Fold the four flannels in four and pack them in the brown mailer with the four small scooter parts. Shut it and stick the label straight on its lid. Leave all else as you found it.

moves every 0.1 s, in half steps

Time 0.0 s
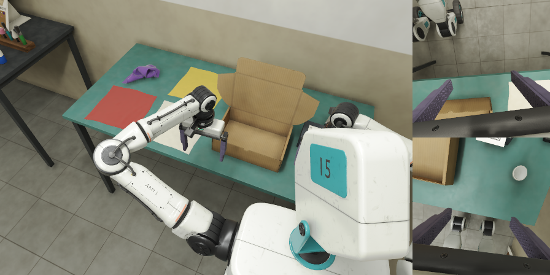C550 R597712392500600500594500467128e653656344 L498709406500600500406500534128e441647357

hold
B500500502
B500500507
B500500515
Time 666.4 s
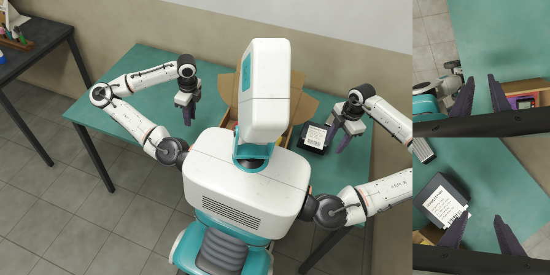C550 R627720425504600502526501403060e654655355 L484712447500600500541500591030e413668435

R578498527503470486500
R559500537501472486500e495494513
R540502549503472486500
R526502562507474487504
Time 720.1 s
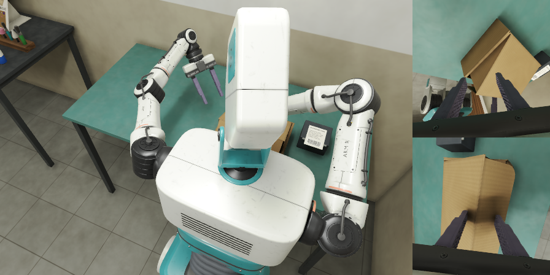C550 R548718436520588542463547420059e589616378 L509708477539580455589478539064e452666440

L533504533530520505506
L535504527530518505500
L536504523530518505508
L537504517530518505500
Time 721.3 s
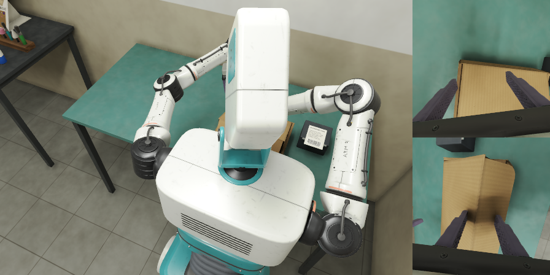C550 R548718436520588542463547420059e589616378 L541715485517598504597484483107e469663440

L560520500530520505508
L551522502530518505500
L544524504528518505507
L534524506528520505500
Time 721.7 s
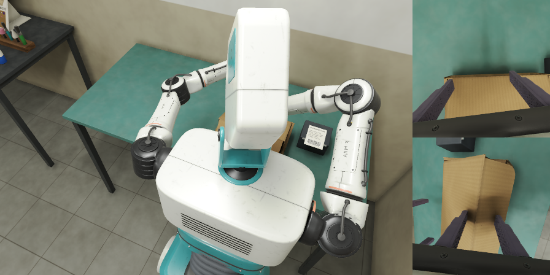C550 R548718436520588542463547420059e589616378 L553719485515596523594493466122e474665439

L522524509528518505500
L512526511516510502500
L506532510
L504538507500500498500
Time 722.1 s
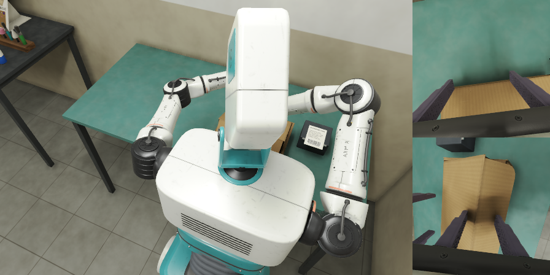C550 R548718436520588542463547420059e589616378 L556725487515593533591500458122e475668439

L504542507
L502546507
L501546504
L501528504
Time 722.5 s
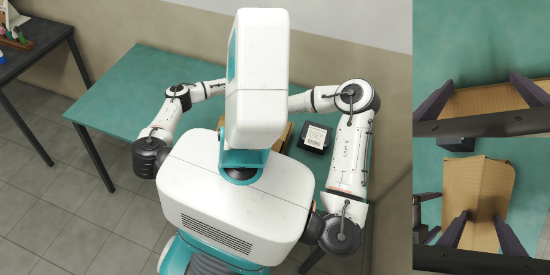C550 R548718436520588542463547420059e589616378 L557735488516593534591500458122e476673438

L500512500
hold
hold
R501500504504500499503
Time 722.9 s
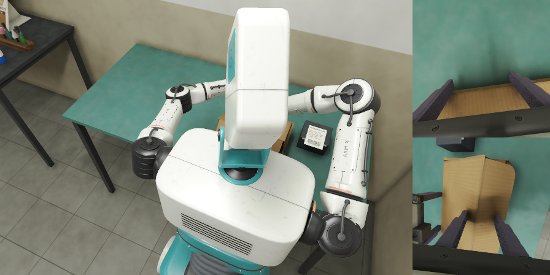C550 R548718436520588542463547420059e589616378 L557735488516593534591500458122e476673438

R501498506507500496500
R502498509507500496500
R504498509507500498500
R505498512
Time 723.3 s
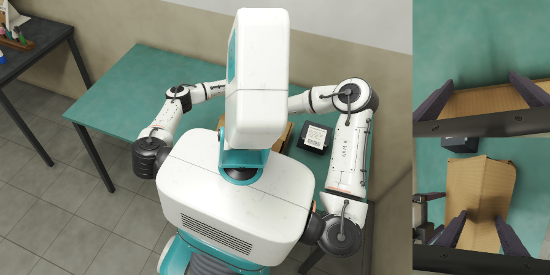C550 R548717437521586546464551422063e588615378 L557736488516593534591500458122e476673438

R505496514502500500497
R505496514500500500500
R505496514500500500500
R505498514500500500496
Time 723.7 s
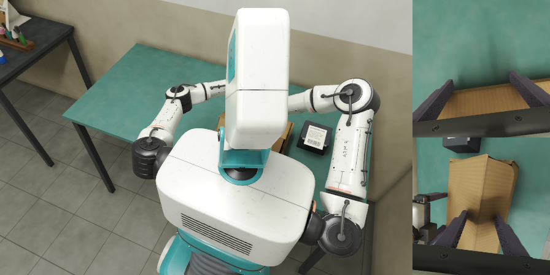C550 R549717439521587545464550421057e589616378 L557736488516593534591500458122e476673438

R505500514502500499500
R505500514507500498496
R504502511509500496493
R504504509509500496500
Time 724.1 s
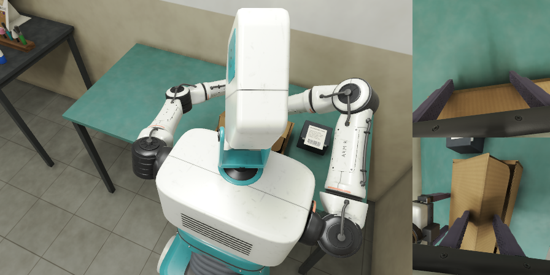C550 R549717440523585548464553423051e588616378 L557736488516592534591500458122e476673438

R502506507509500496500
R502504507507500498497
hold
hold
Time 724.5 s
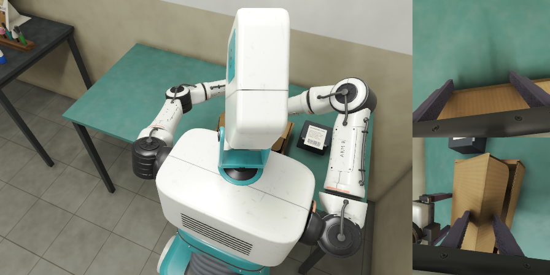C550 R550717440524583551465556425050e587616379 L557736488516592534591500458122e476673438

R501508504502500499500
R500514502505500497500
R498518500507500498500
R498518500509500498500e491514510
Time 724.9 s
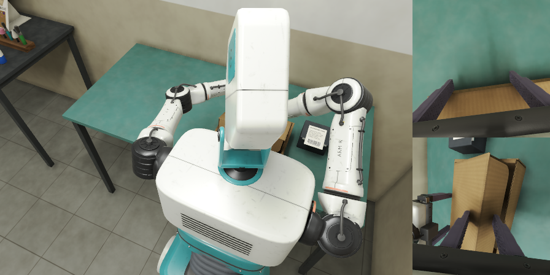C550 R549719440525580554466560427050e585616379 L557736488516592534591500458122e476673438

R499520498507500498500e497520512
R499520498507500498503e499526514
R499518498505500497500e501526513
R499518498502500499500e504524511
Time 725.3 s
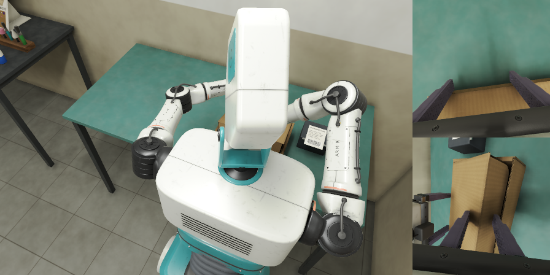C550 R549723439527577558467564430053e584621382 L557736488516592534591500458122e476673438

Re502516507
hold
hold
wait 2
R500502500488500505504 L500494502
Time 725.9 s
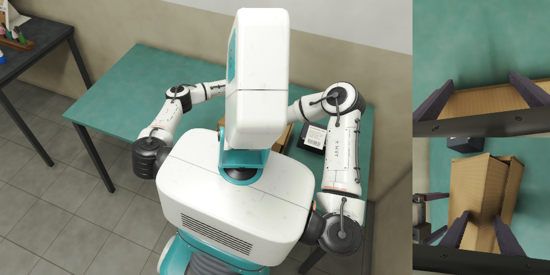C550 R549724438527578557467563429054e585622383 L557736488516593534591500458122e476673438

R499502496477500511512 L501486504
R498500493472500514500 L501474504
R495502488470500513521 L500468502500500500495
R491504486472500514500 L491458502
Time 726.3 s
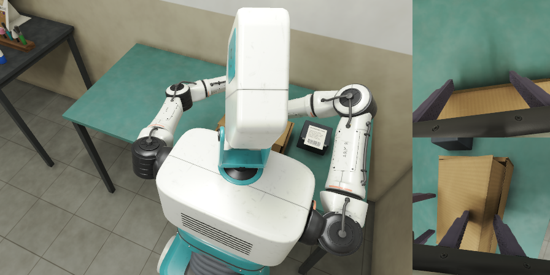C550 R548724437519590539462544418053e592623381 L557730489516593534591500458122e476671438

R489506485474500512523 L483450502
R493510488481500510500 L471448501
R496516491488500507500 L462452503
R497518495493500504500 L458458504500500502495
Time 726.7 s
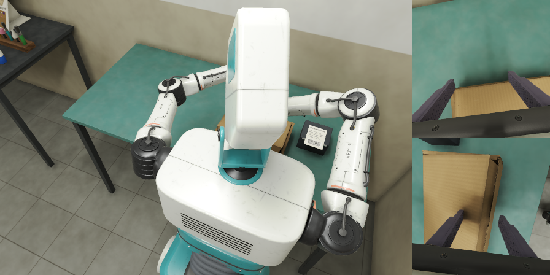C550 R547726435513595528459531414076e596627382 L550719490516593534591500458112e470667440

R497522495496500501500 L454466503e459476507
R497522495496500501500 L447468506498500500495e452480505
R499522498495500503500 L441470506
R499520498495500503500 L437474507500500500495
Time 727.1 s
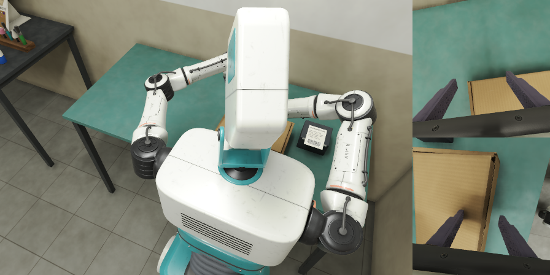C550 R546730434511596525459527413076e596630383 L538712491516593534591499458102e460663441

R499518498496500501500 L432476508
R500516500 L425478511500500502495
R500516500 L420482510
R500512500 L413488510498500500495
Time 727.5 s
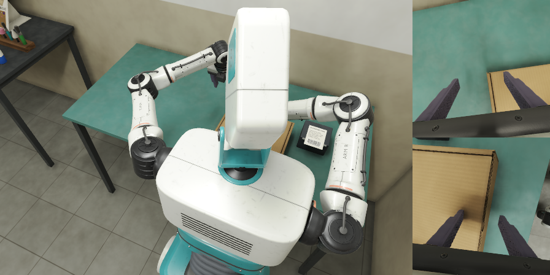C550 R546733434511597524459526413076e595632384 L521707493516593534591500458092e446662439

R500508500 L415492511
L447496508500500500495
L483500502
L500502500500500502495
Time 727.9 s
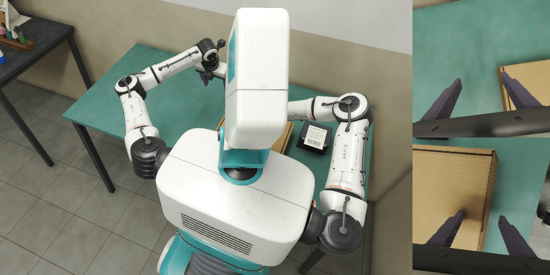C550 R546734434511596524459526413076e595633384 L512707494516593534591500458082e436662436

hold
L500500500500500500495
hold
L500500500500500500495
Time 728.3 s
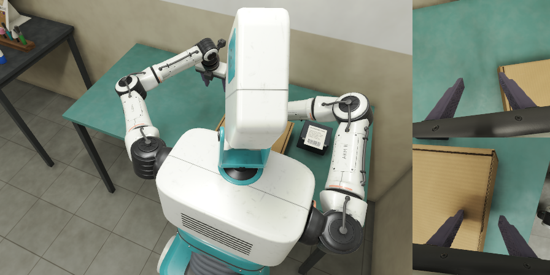C550 R546734434511596524459526413076e595633384 L512707494516593534591500458072e436662436

hold
L502502500500500500495
hold
L500500500500498500495
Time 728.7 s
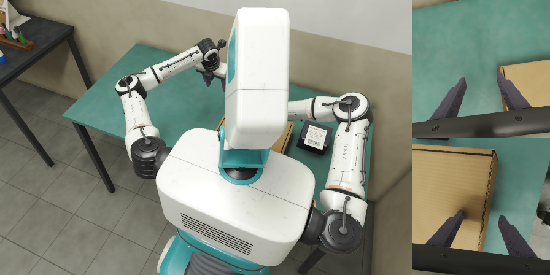C550 R546734434511596524459526413076e595633384 L512707494516593534591500458062e437662436

hold
L500500500500500500495
hold
L500500500500500500495
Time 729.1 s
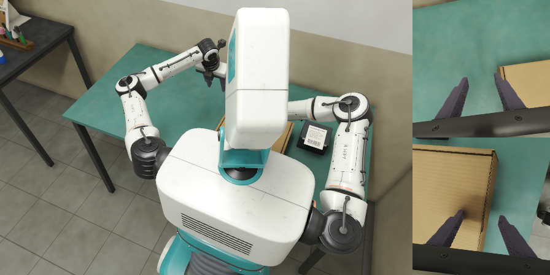C550 R546734434511596524459526413076e595633384 L512707494516593534591500458052e437662436

hold
L500500502500500500495
hold
L500500500500500500495
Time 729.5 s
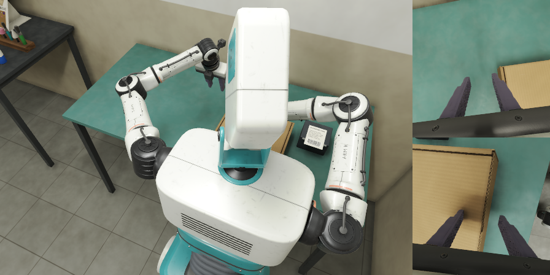C550 R546734434511596524459526413076e595633384 L512707494516593534591500458042e437662436

hold
L500500500500500500495
hold
L500502500500500500495
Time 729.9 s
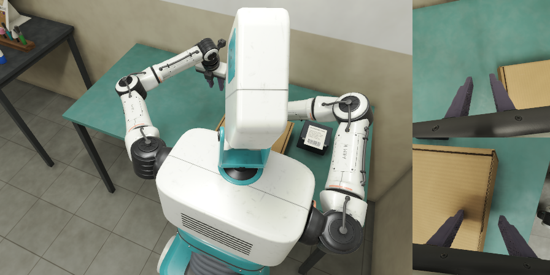C550 R546734434511596524459526413076e595633384 L512707494516593534591500458032e437662436

hold
R500498500500498502497
R497478503507492506500
R495454505516486512494
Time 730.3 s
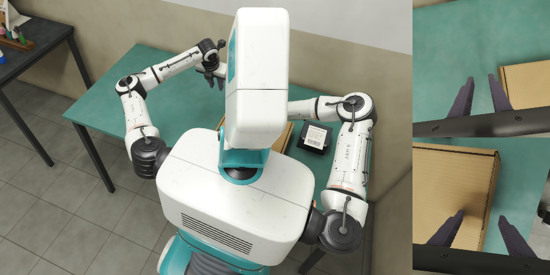C550 R546731434507596528462528412076e597632383 L512707494516593534591500458032e437662436

R494448507519482515500 L500498500
R494456507521480515500 L500498500500500500497
R501472504521480515500e552484465
R511484498519480515494
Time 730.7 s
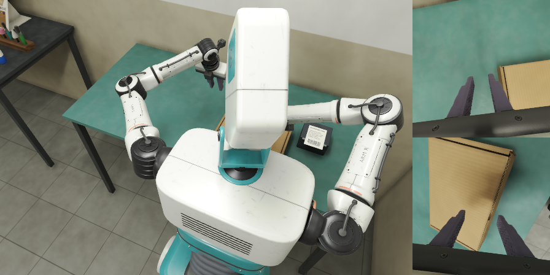C550 R546723435492590542471538412064e608626376 L512707494516593534591500458029e437662436

R527490492519480515500
R542490487519480515494
R556492482519480515500
R565492478521480515495e592524409
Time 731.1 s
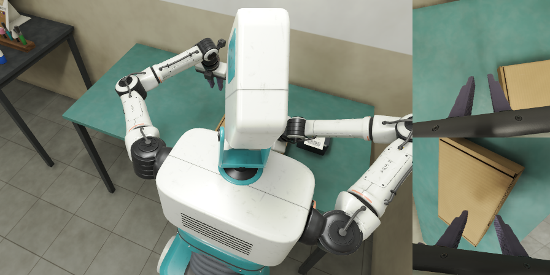C550 R556720432475581553480549415053e626629363 L512707494516593534591500458029e437662436

R570492474521480515500e589532394
R574490473519482515495e584552382
R572494474518482512500e567552384
R565496477516482512500e539520405
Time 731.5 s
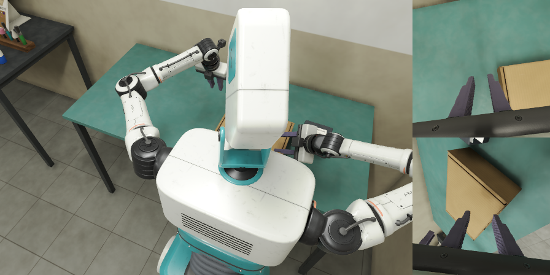C550 R571719426458569559486559420048e644639338 L512707494516593534591500458029e437662436

R554496480514486510496e515492436
R542494489513490507500e512496451
R532496493511492505500e515534452
R529498492509490506500e520562443
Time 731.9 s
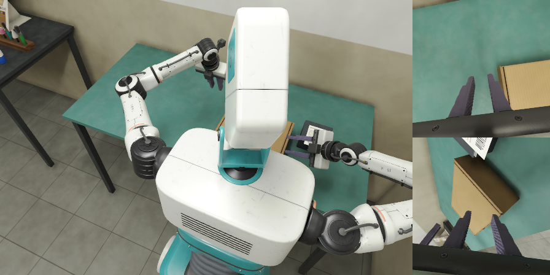C550 R580718423450561561487565425044e647641325 L512707494516593534591500458029e436662436

R529498489509488506496e513574444
R532496487512486509500
R536494486518484510500
R540496489524496504500
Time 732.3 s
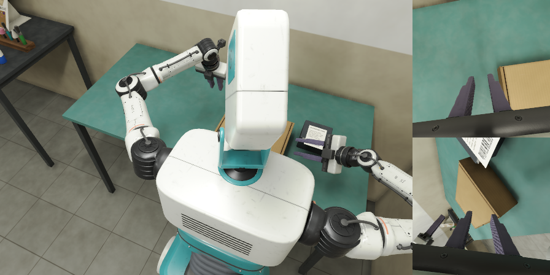C550 R588717421441551562490572431040e650657312 L512707494516593534591500458029e437662436

R538500497525512491497
R534504502524522485500
R534508504524524485500
R536512504524524487500
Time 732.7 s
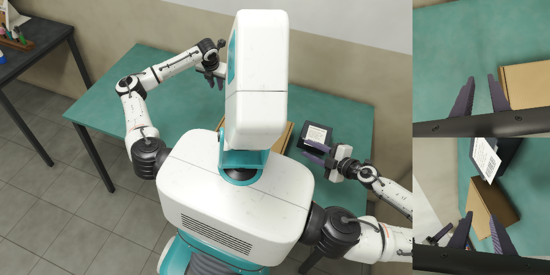C550 R596718421456543579488584448037e649660303 L512707494516593534591500458029e437662436

R535516506524524487497
R535520508524524485500e496524491
R533524510524522485500e496534499
R535526510524524485500e498530516
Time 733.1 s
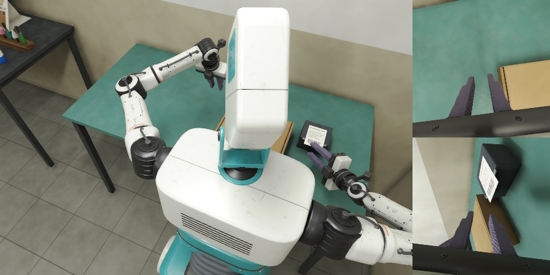C550 R603723423475531592490594466034e648664301 L512707494516593534591500458029e437662436

R530524513526524486497e500532527
R527528515524524487500
R527532515524524487500
R523532516524524485500
